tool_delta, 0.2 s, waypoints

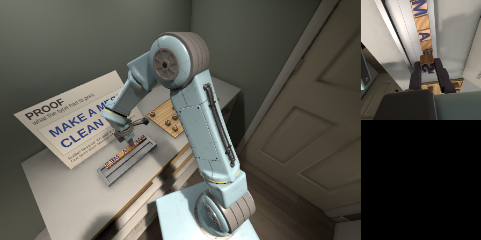R -226 557 353, 0 100 0, -74 0 67, 25. Head -18 49. Camera 645, 0 75 66, 100 0 0

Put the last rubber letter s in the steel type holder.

R560501503500500500475
